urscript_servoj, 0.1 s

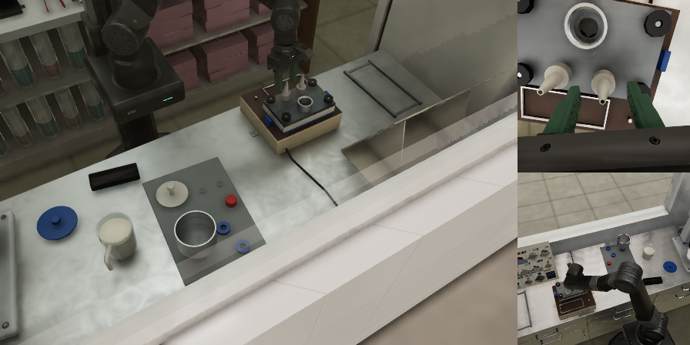R joints -50 35 86 -5 54 38, 452 342 168, 11 3 -99, 25 -97 0, 50. Torso joints 491. Base. Camera 1285 -295 1099, -50 34 -80, 52 85 3
servoj([-0.8721, 0.6058, 1.5025, -0.0850, 0.9364, 0.6670])
rq_move(140)
set_torso([0.491])
set_base([0.000, 0.000, 0.0000])

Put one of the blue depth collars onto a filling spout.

servoj([-0.8387, 0.5507, 1.4473, -0.0747, 1.0451, 0.6164])
set_base([0.000, 0.000, -0.0002])
